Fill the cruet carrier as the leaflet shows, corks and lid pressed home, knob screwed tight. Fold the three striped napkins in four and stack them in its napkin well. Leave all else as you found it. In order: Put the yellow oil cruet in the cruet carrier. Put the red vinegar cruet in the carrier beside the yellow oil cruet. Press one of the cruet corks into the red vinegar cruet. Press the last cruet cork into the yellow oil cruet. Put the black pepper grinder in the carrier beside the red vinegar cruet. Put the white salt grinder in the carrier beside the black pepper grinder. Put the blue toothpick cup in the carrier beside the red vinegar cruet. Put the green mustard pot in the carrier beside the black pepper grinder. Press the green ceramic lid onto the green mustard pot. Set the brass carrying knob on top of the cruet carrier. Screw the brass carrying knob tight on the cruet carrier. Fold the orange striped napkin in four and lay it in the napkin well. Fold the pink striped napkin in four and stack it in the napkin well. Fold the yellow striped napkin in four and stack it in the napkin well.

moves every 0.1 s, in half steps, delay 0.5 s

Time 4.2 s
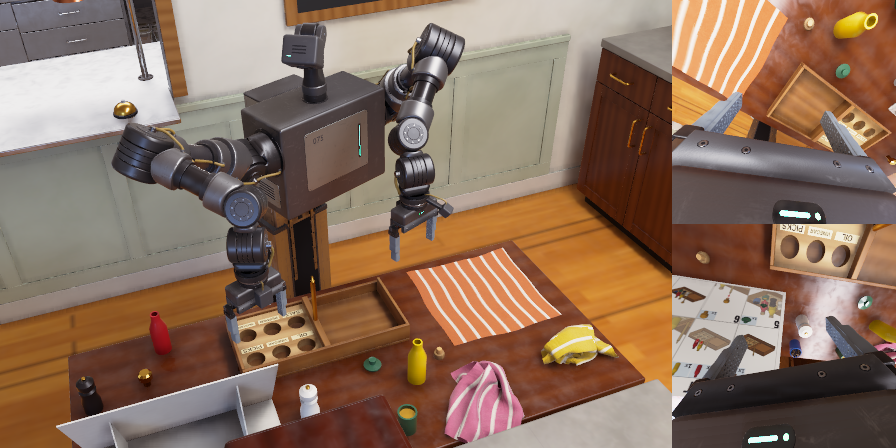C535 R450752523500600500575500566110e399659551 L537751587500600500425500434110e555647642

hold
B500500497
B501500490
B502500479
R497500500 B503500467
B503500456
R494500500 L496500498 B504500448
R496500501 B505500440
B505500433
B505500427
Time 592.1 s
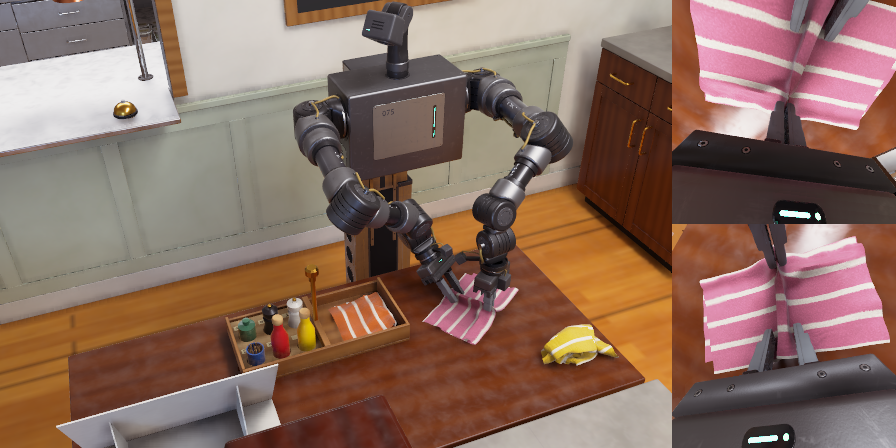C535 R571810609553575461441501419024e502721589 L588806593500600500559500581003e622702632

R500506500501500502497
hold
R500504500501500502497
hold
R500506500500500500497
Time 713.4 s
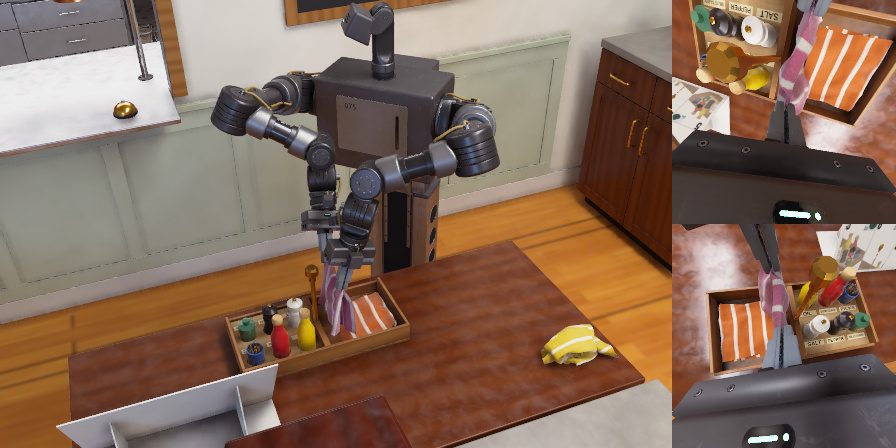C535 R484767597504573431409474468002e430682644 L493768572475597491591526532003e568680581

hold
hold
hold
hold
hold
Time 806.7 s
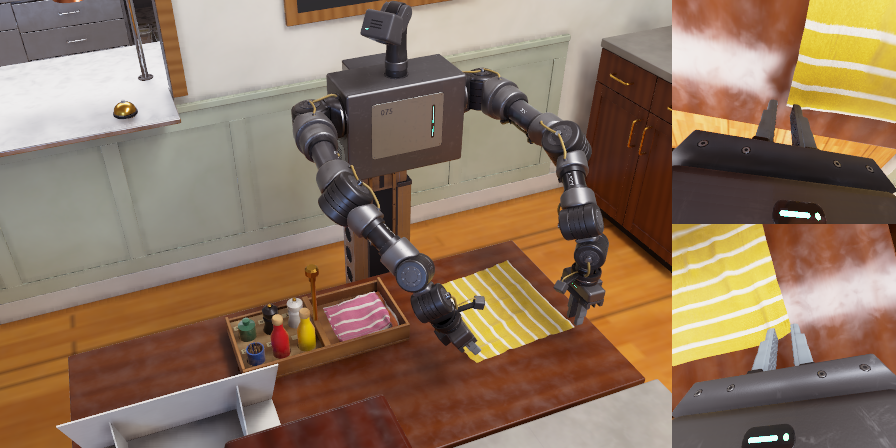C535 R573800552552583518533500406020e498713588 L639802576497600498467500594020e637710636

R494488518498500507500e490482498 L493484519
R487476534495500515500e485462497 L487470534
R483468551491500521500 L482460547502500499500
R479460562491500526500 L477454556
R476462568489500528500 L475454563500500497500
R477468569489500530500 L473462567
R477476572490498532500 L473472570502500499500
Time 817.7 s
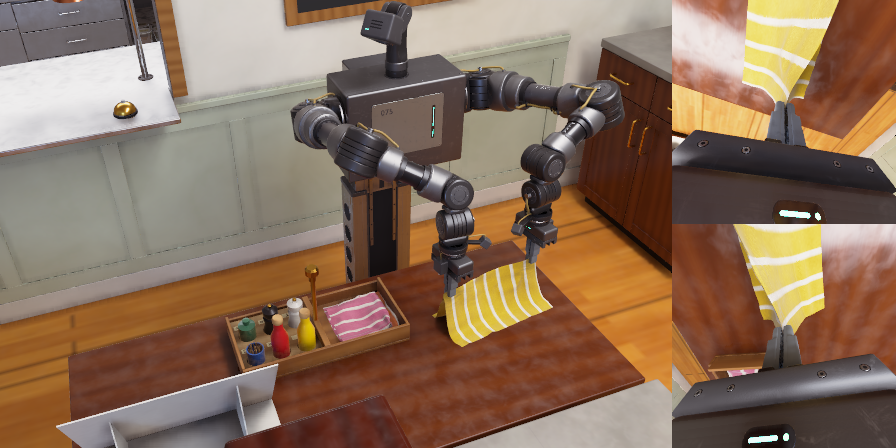C535 R561783585500600500550500413002e506684594 L618783617500600500450500587002e660690654

R456472503500482500500 L427472541500482500500
R461478507501482502500 L431480540500482500500
R470488507501484502500 L440488538501484502500
R475494508501484502500 L449494533501484502500
R481498508500486500500 L453498532501484502500
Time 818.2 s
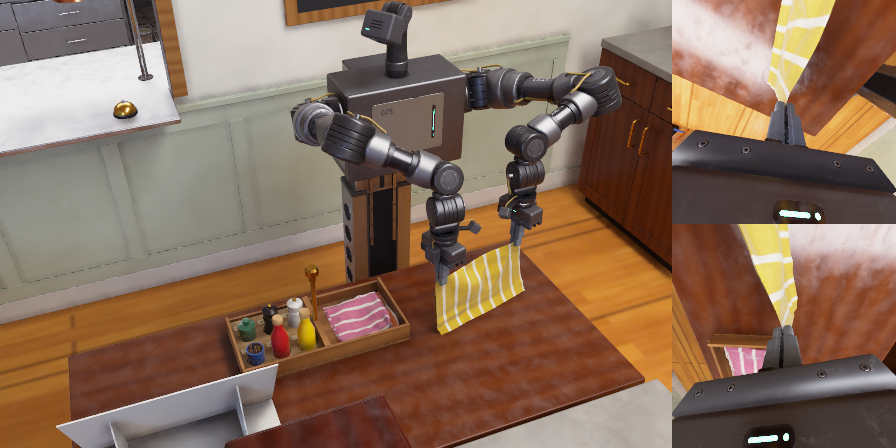C535 R553774585500600500561500421002e498676594 L605774624500600500439500579002e654681652

R484500509500486500500 L458500531500486500500
R485500507500486500500 L461500528500486500500e467490483
R485500507500486500500 L464500528500488500500
R488502508500486500500 L467500526500486500500
R491502508500488500500 L470502526501488502500
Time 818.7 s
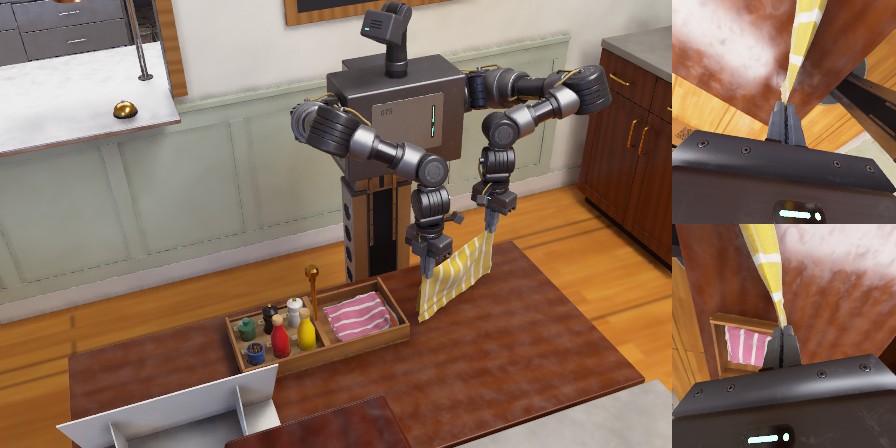C535 R546771587500600500571500430002e491672594 L591771633500600500429499570002e646679647

R494502505500490500500 L477502519501490502500
R497500503500494500500 L486502512500494500500
R498500501 L494502505500496500500
R498500501
hold
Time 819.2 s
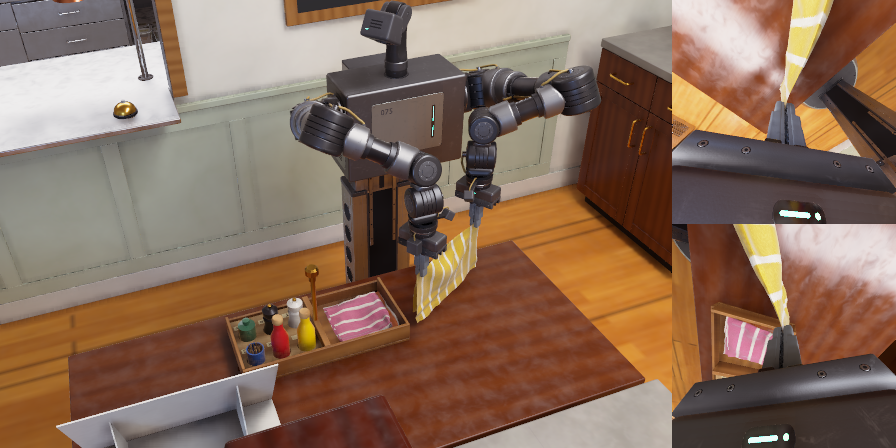C535 R543772588500600500579500438002e489672594 L583771640500600500421500562002e638677643

hold
hold
hold
hold
R500500500
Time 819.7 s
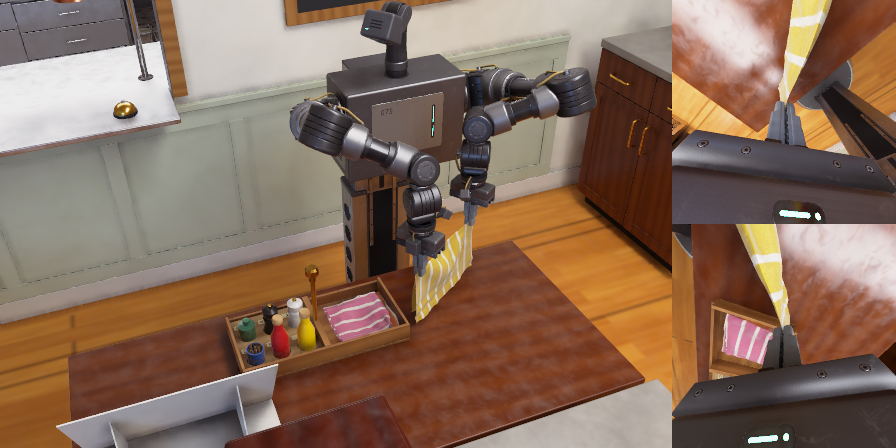C535 R542772589500600500580500440002e488671594 L581772641500600500419499559002e637677642

hold
hold
hold
hold
R500504500 L501504502
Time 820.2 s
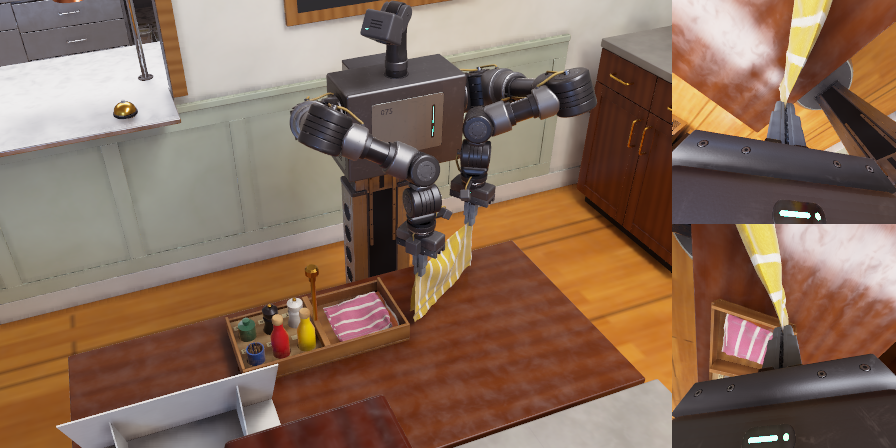C535 R542772589500600500580500440002e488672594 L581772641499600501419499559002e637677642

R500510500 L501508502
R500518500 L501518502499500498500
R503524500 L503524500
R506524498 L506524498
R510520494 L510520494
R515516490 L515516490
R518514490 L517514489
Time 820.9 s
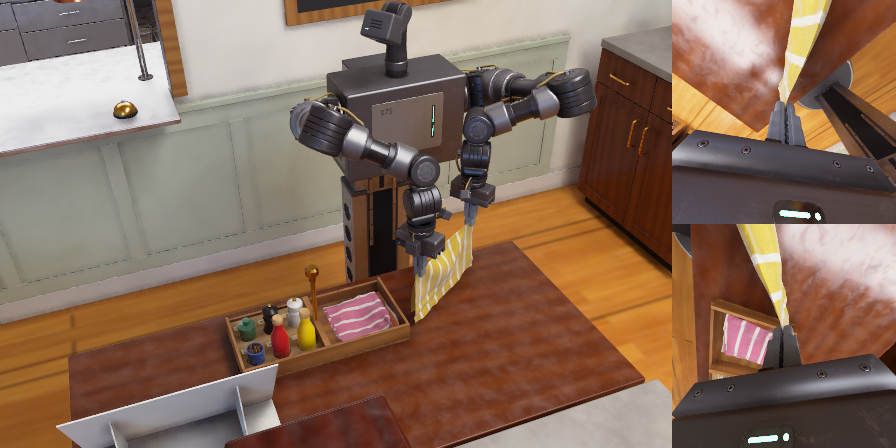C535 R542773589500600500580500440002e488673593 L581773641500600500419499559002e637679642

R515514490 L517514489
R513516491 L513516491
R511518491 L512518492
R510520494 L509520492
R511520491 L512522490
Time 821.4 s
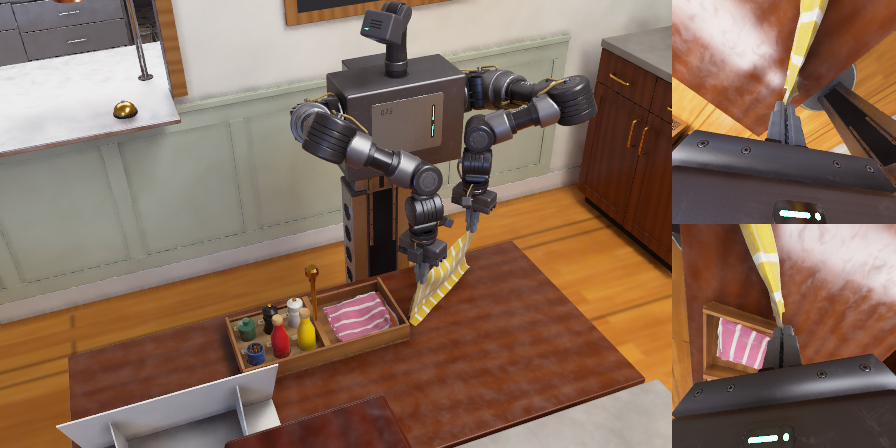C535 R544778587500600500580500440002e492677592 L583778640500600500419500559002e638683641

R513520491 L515520490500502503500
R517518489500500503500 L515518490501500504500
R517518489 L515516490501500504500
R513512491 L513512491503500503500
R508508494 L510508494
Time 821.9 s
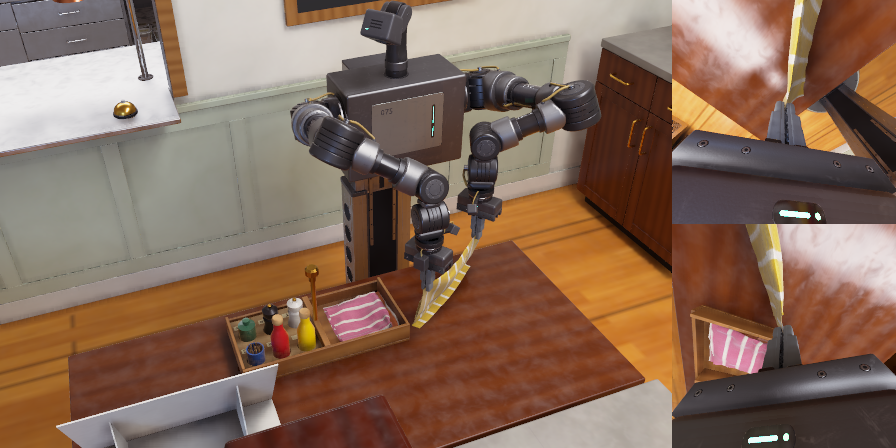C535 R547782585500600500580500440002e495680592 L586782638500600500419500559002e641687641

hold
hold
R500500500
hold
hold
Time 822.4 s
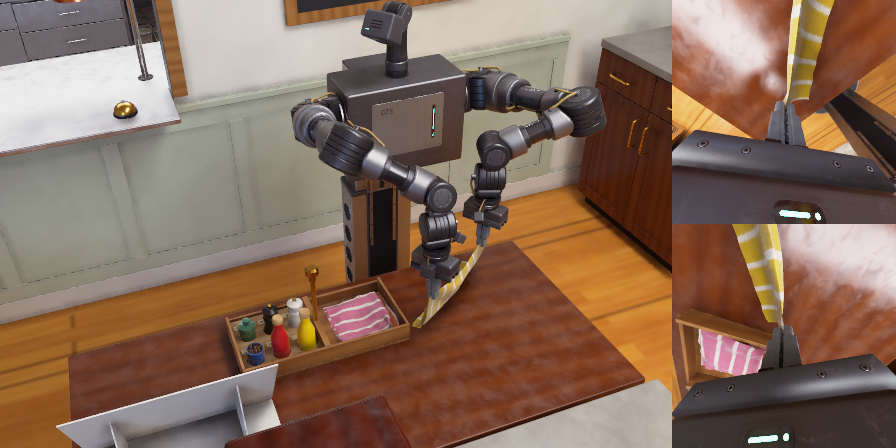C535 R551786583498600500580501440002e500684592 L590786635497600501420497560002e646691643

hold
hold
R502502499 L502502499501500502500
R506504495501500502500 L505506496
R512508492 L512510492503500503500
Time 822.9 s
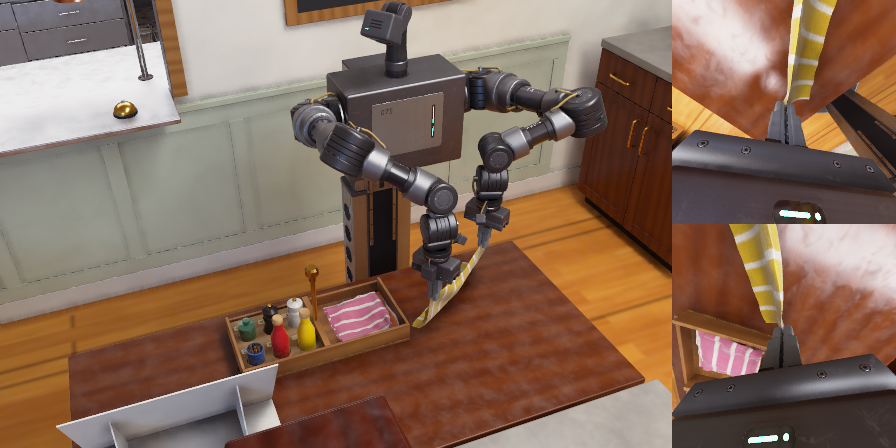C535 R551787582499600500580501440002e500684592 L590786635497600502420497560002e646691643

R517512489 L518514487503500503500
R520516486501500502500 L521516485504500505500
R523520483 L521518485502500506500
R523522483501498502500 L521520485502500506500
R522522486501500502500 L524522485502498506500
R522520486501500502500 L522522486505500506500e518514511
R520520486 L521520485505500506500
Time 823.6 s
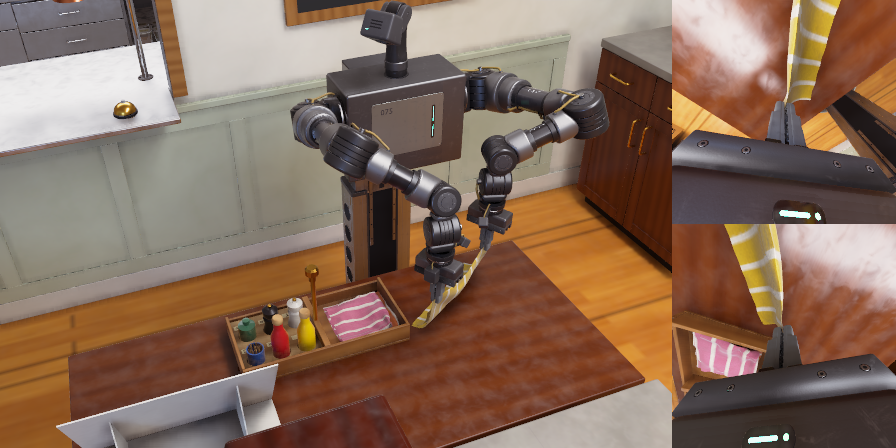C535 R553788581498600501580502440002e504686592 L592788633496600503420494560002e649694645

R515516487 L514516488
R511510491e514524501 L509512492
R506506498 L505506496501500502500
L502500499
R499500498500500500500
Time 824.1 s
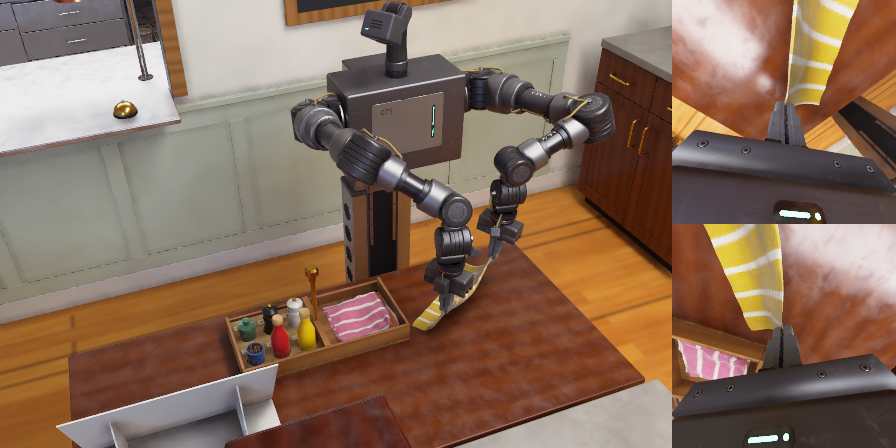C535 R559793577496600503580505440002e511692594 L598793630491599507420488559002e654698648

hold
hold
L500500500
R497496503 L498498501
R494492505 L494494505499500498500
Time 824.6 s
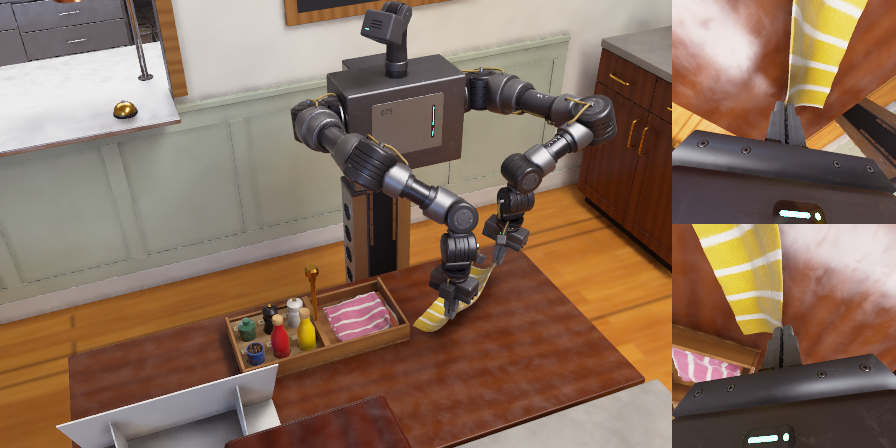C535 R560796575496600503580504441002e512695594 L599795628489599508421486559002e655699648

R488484510 L488486510497500497500
R479476515499500498500 L479476515496500495500
R473470520 L474470519495500494500
R468468522497500497500 L470468520495500491500
R470466523 L468466522496500493500
R470464526 L470464526496500493500
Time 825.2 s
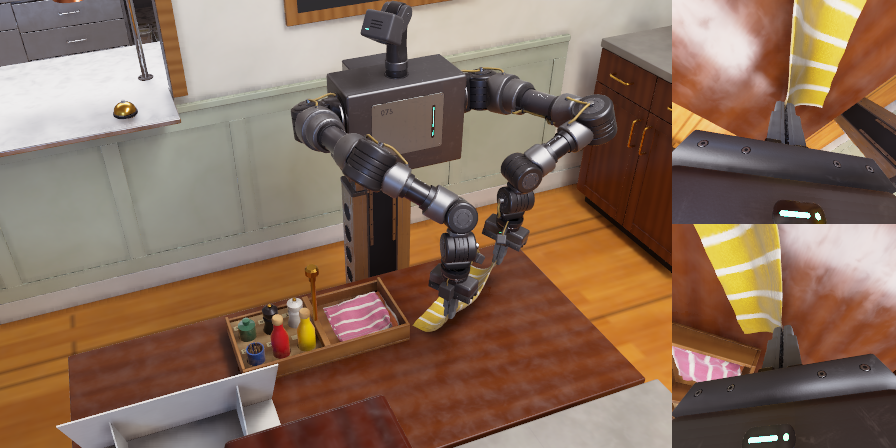C535 R560795576496600503580505441002e511694593 L599795628489599508421487559002e655699648

R471462527499500498500 L469462529496500495500
R472460532 L469460532496500495500
R470460533499500498500 L470460533496500495500
R469460534 L470460536496500495500
R469462534 L470462533e464456494
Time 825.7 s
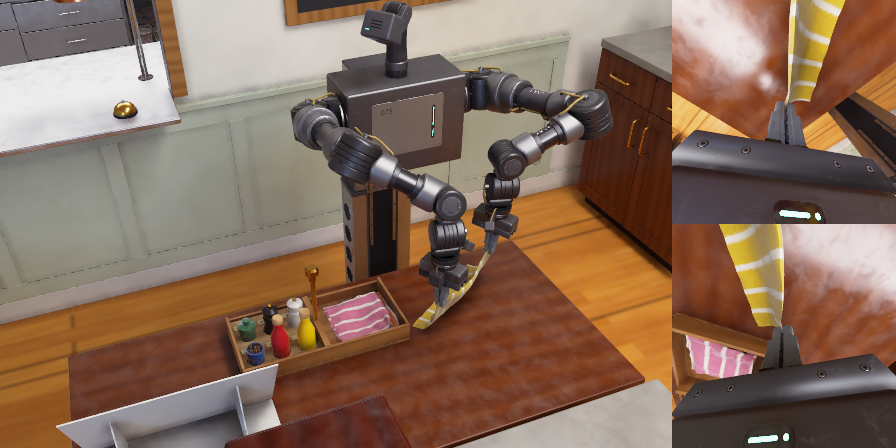C535 R553788581498600501580502440002e501686592 L593788633495600504420493560002e649692645

R471462530502500499500 L472462532500500497500
R472464526 L474464528500500497500
R474466522 L473468523
R477474517500500500500 L477472517
R486482512 L483480511
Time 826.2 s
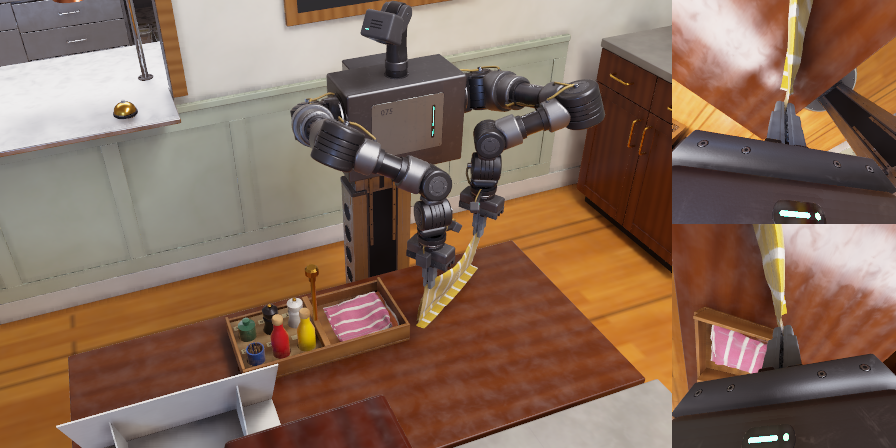C535 R546778588499600500580500440002e492678592 L585778641499600500420499560002e641683643

R492490506 L492488506
L497496503
R498498501
hold
hold
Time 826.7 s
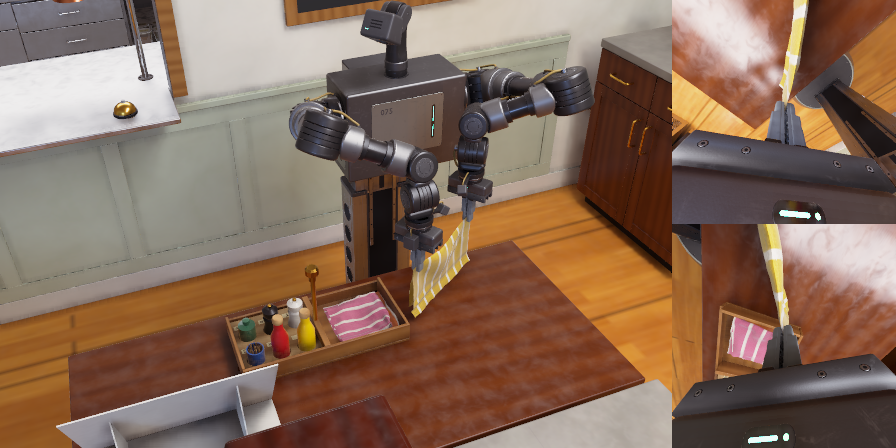C535 R540770594500600500580500440002e485673593 L579770647500600500420500560002e634675642

hold
hold
hold
hold
hold
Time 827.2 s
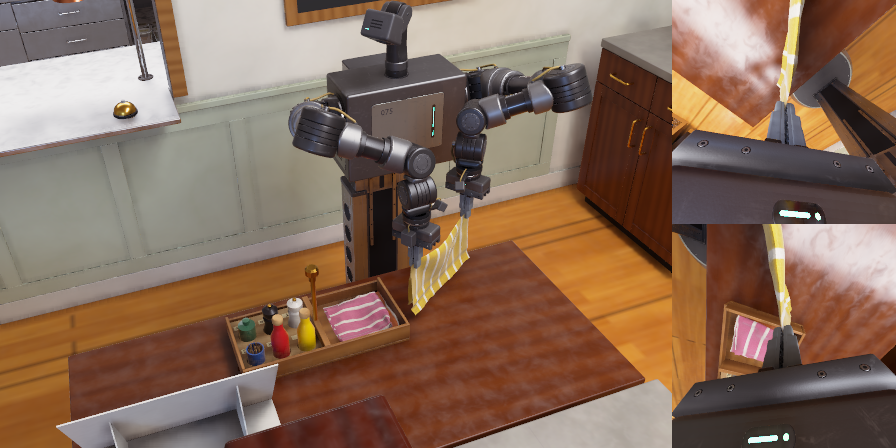C535 R540770594500600500580500440002e484672593 L579769647500600500420500560002e634674642

R500500500
hold
hold
R500504500 L500504500
R500508500 L500508500
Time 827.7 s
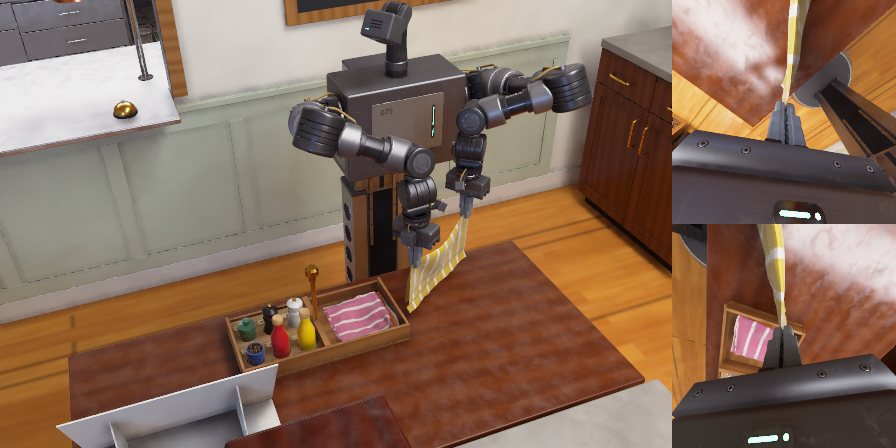C535 R540770594500600500580500440002e484672593 L579769647500600500420500560002e634674642

R500516500 L500516500
R500522500 L500522500
R507524496 L506524498
R515520490 L513520491
R523514483 L524514485
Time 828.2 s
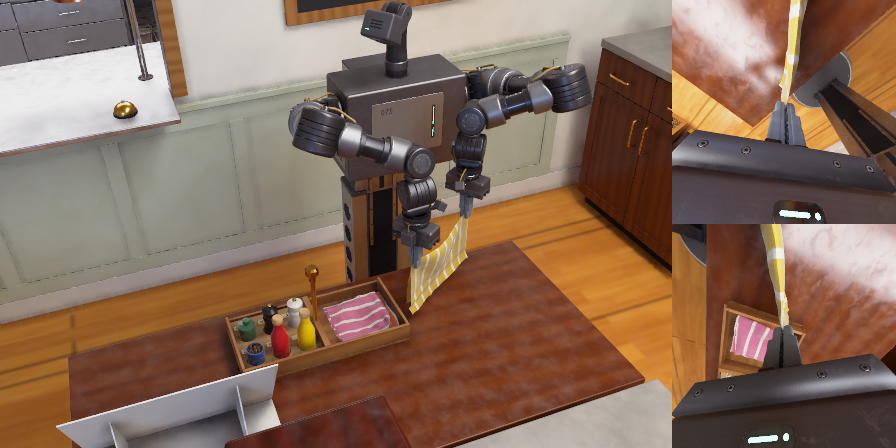C535 R540770594500600500580500440002e485673593 L579770647500600500420500560002e634675642

R529510481 L530510480
R532508478 L533508477
R533508477 L532508476
R532508476 L532508476
R532508476 L533508477
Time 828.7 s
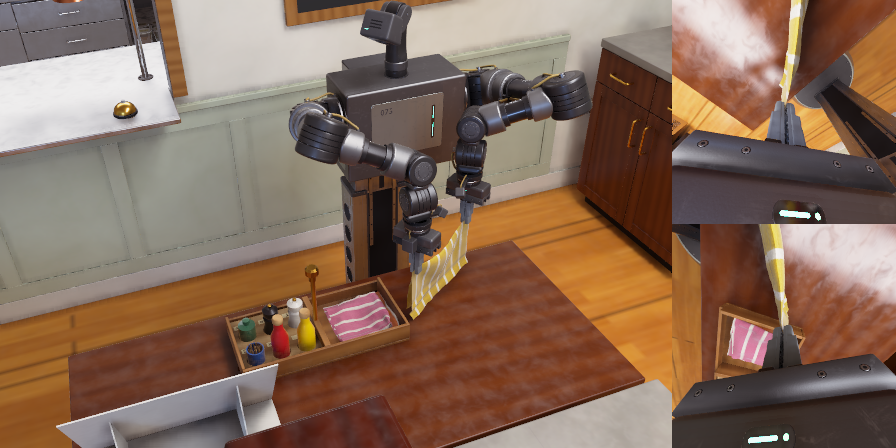C535 R541775593500600500580500440002e488677592 L580775646500600500420500560002e636680641

R530506477 L532508478
R530506480 L530506480
R524504485 L523504483
R517504489 L517502489
hold
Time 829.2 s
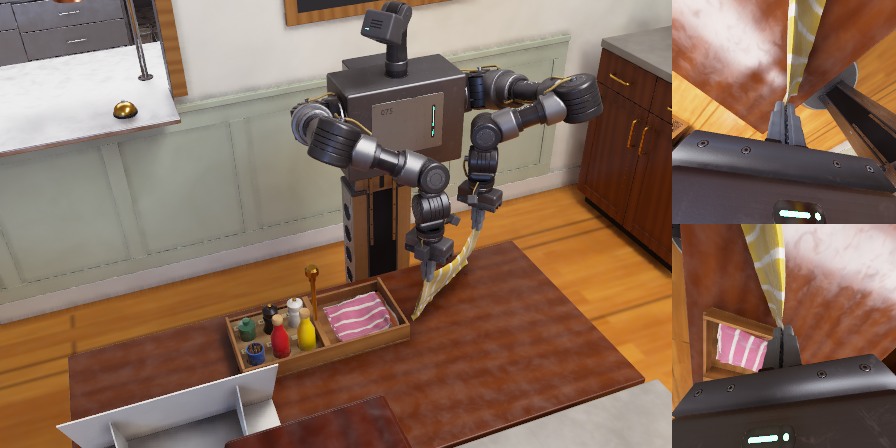C535 R549777588500600500580500440002e495679592 L588777640500600500420500560002e644683644

L502500499
hold
hold
hold
hold
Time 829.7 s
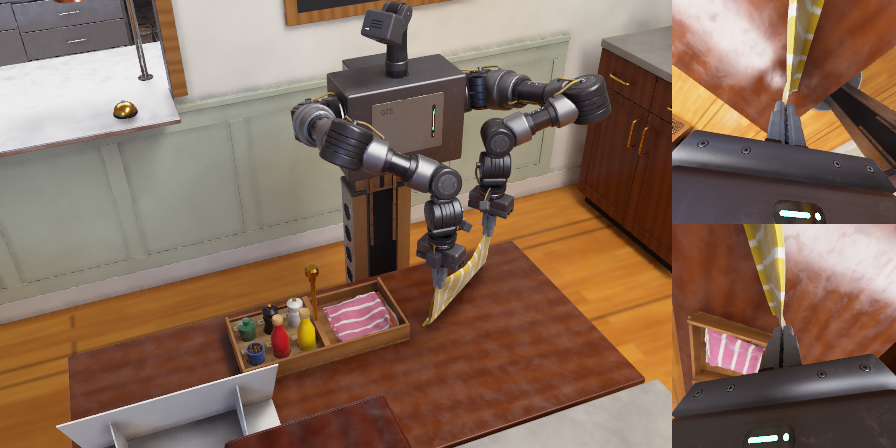C535 R554778583500600500580500440002e500681593 L594778636500600500420500560002e648684646

hold
R503502497 L502502499
R507506496 L505506496
R512512492 L511512491501498502500
R517516489 L518516487
R520520486 L521520485501500504500e516514510
R521524485 L524524485501500504500
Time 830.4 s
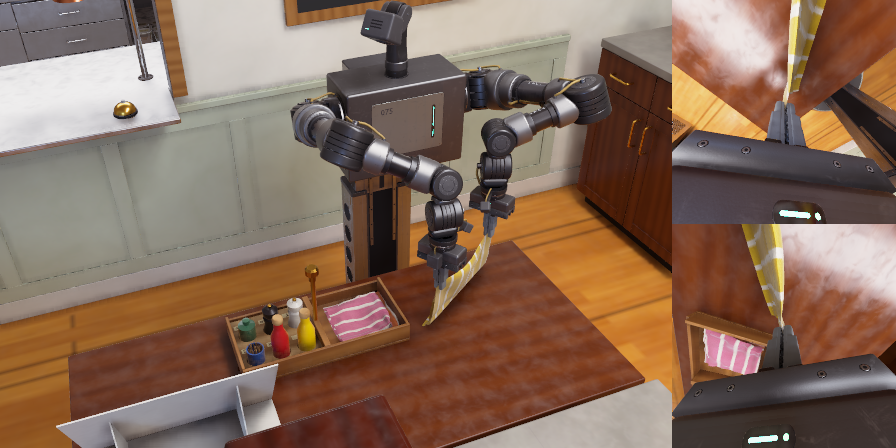C535 R555778583500600500580500440002e500681593 L594778636500600500420500560002e648684646

R521526485 L524528485504500505500
R523528483 L524530485504500505500
R524530485 L523530483504500505500
R523532483 L523530483502500506500
R523530483 L523532483502500506500
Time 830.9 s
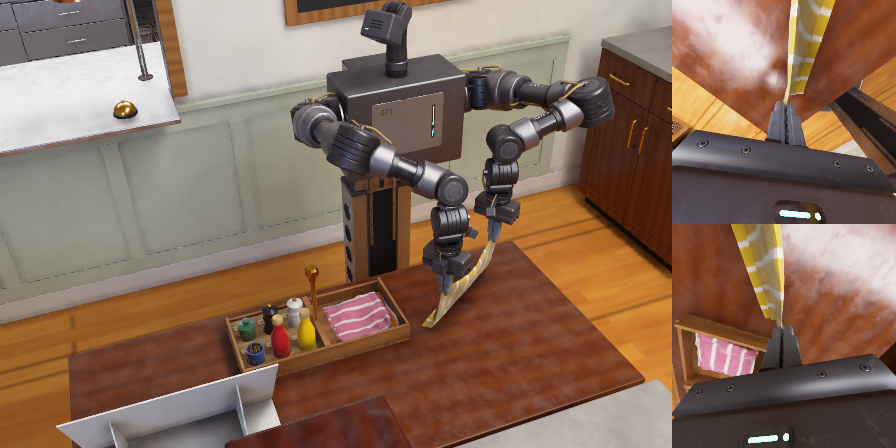C535 R558782581500600500580500440002e504685593 L598782633498600501420498560002e652687648

R523532483499500498500 L523534483502500506500
R525534484 L524534482505500506500
R524536482 L527534482505500506500
R524534482 L526534481505500506500
R524534482497500500500 L524534482502500506500
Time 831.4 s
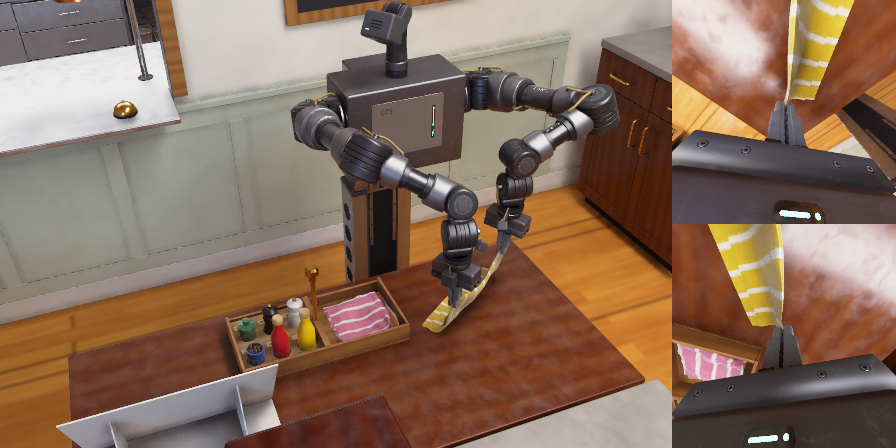C535 R564790576500600500580500440002e511691594 L603790629494600504420492560002e657694650

R525534484 L524534482502500506500
R525534484499498498500 L524534485505500506500
R524534482499498498500 L524534485505500506500
R524532482499500498500 L523534483505500506500
R521530485 L523528483502498506500
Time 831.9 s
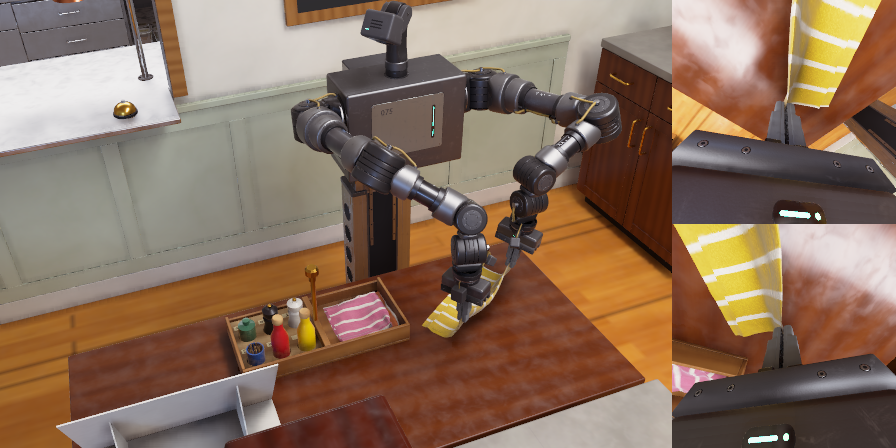C535 R570798572500600500580500440002e519699596 L609798625489599508421486559002e660701652

R520526486 L520524486502498506500
R515520490 L515518490502500506500
R513516491 L511516491505500506500
R510510494 L508510494504500505500
R506508495 L505508496503500503500
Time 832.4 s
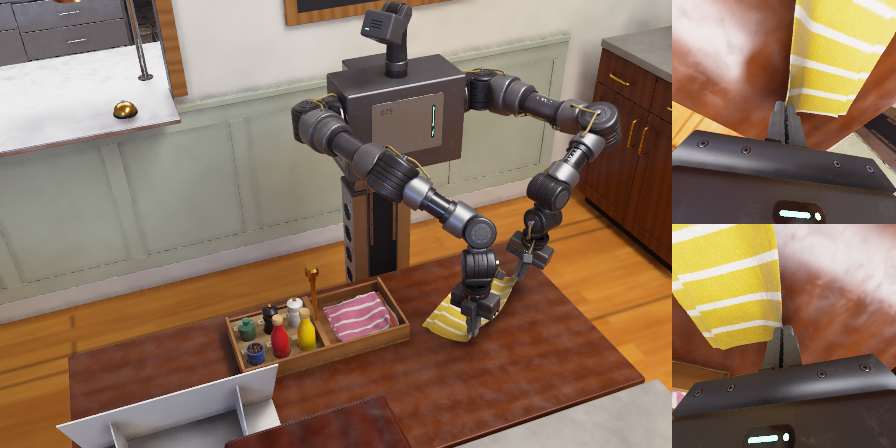C535 R575806568501600499580499440002e527709601 L615806620484598512421480558002e661708653

R503502497
hold
hold
hold
hold
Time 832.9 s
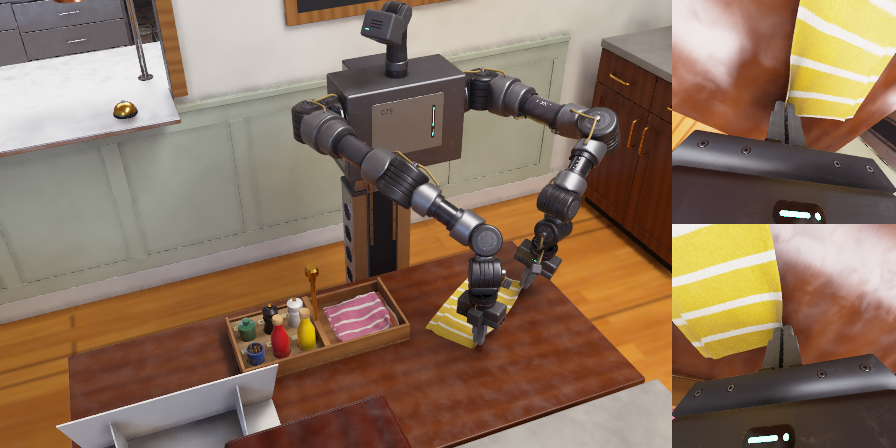C535 R578810566501600499580498441002e532714604 L617809618479597515422475558002e661711653

R500500500500500500520 L500500500500500500520
hold
hold
hold
hold
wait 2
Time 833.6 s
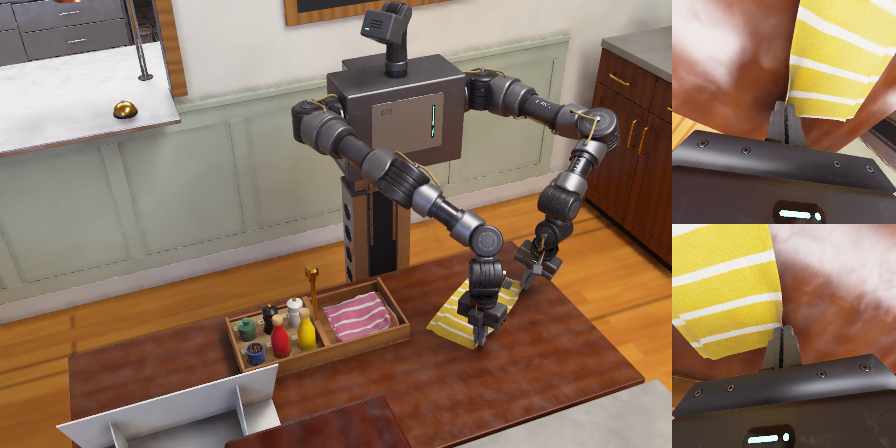C535 R579810566501600499580498440002e532715604 L617810618479597515422475558012e661711652

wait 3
R503500497499500498500 L503498497
R508500494497500497500 L508498494e497492497
R514498488496500493500 L515498490499500498500
R520496486494500490500 L518498487497500497500
R518486487494500490500 L518492487496500493500
R516476491494500492500 L514484488495500491500
R506464495496500495500 L508470494494500490500
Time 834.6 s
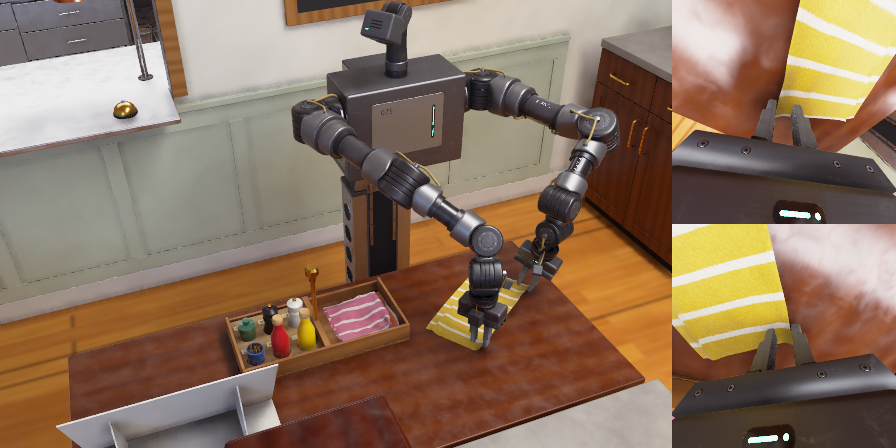C535 R579810565502600498580497441022e532715604 L618810618479597515422474558022e661710652

R500454500497500497500 L502460499492500491500
R494450505500504497500 L498454501491502489500
R492454512502508496500 L496454501491504489500
R487464522506518492500 L493458498494512490500
R483472530511524491500 L489466491495522491500
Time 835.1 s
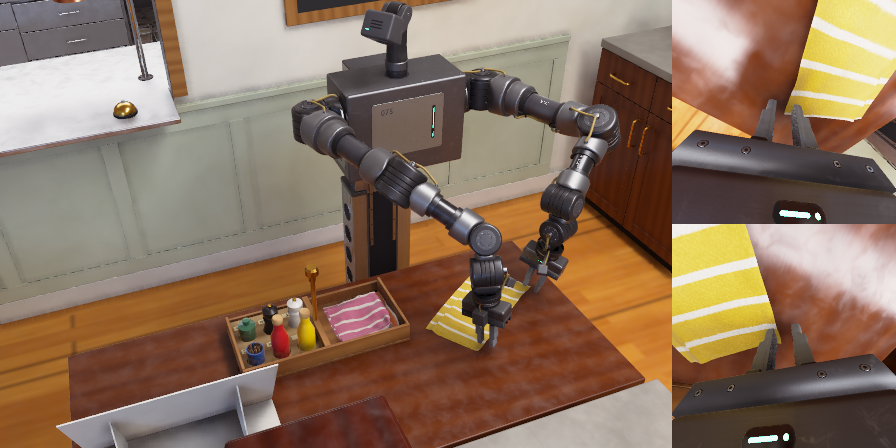C535 R583806563508599493580489441022e530712603 L622807615484598512421480558022e661707652

R480478535515532490500 L488474486496530493500e473470481
R480480538517534489500 L486478483498536494500e468470478
R482480541517536489500 L486478483498538494500
R481480542515536487500 L486478483498540494500
R481480542517536489500 L486478483498538494500
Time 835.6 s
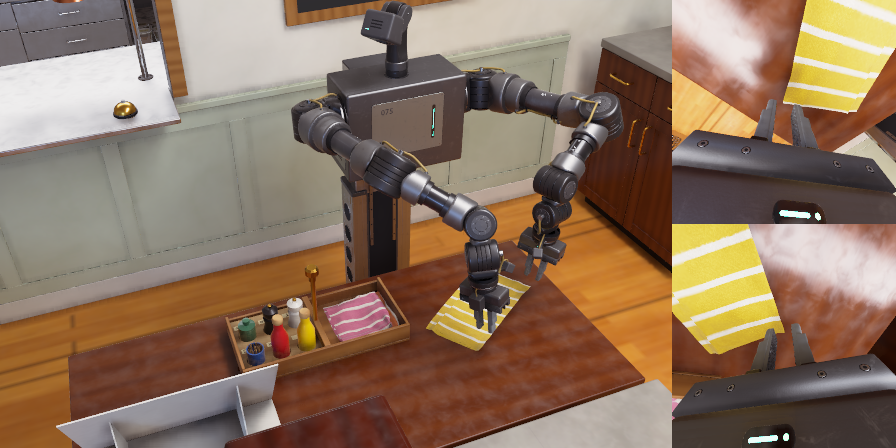C535 R581796566512599495573487433022e521702597 L621797615493600506425491565022e660699652

R480480541517536489500 L486480483498538494500
R481480540517534489500 L486480483498538494500
R481480540514534488500 L487480482496538493500
R484482540512536487500 L484480482498540494500
R485484541511536488500 L483484483498540494500
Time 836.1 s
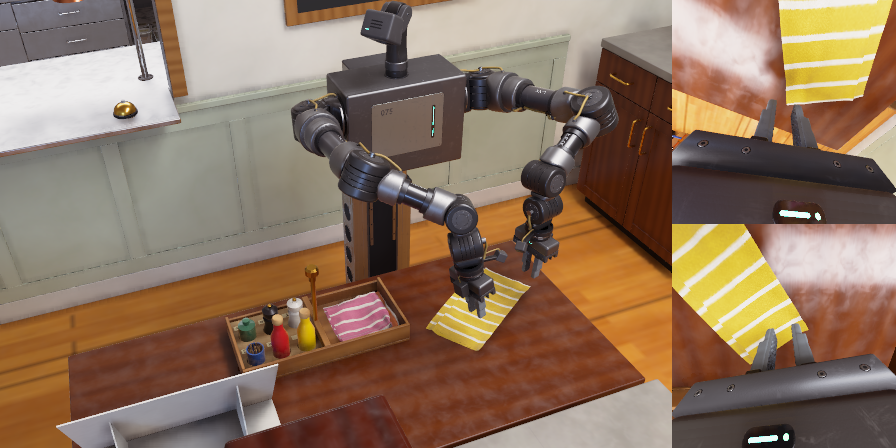C535 R576791576522598502549491413022e505701590 L617791611500600505448496585022e653693648

R489492543507536486500 L479490481499538496500
R492496543502538487500 L478496480499538498500e469486485
R495500546500538487500 L475500479500538500500
R496500545500538487500 L473500478500540500500
R495502546497538487500 L473502478500540500500
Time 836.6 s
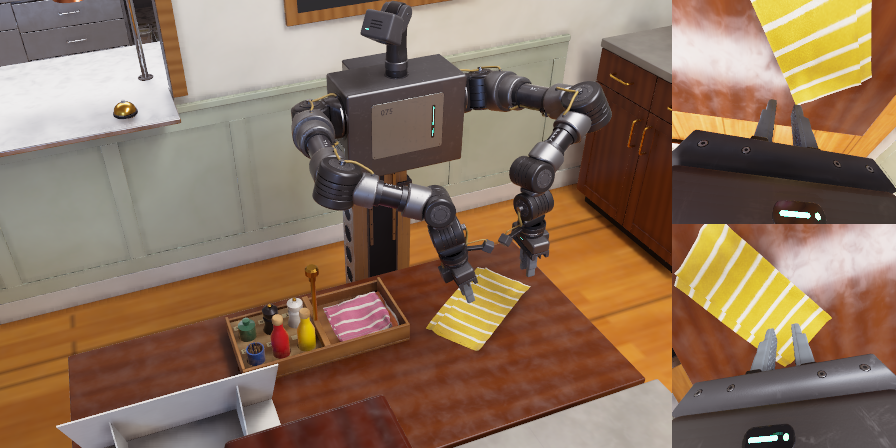C535 R572787586533594505521498402022e491703586 L614787607506600502478499598022e646688644

R495500546497538487500 L472502476500540500500
R495500546497538487500 L472502479498538501500
R494500545497538487500 L472502479498538501500
R494500545497538487500 L475502479500540500500
R494500545498538488500 L473502478500540500500
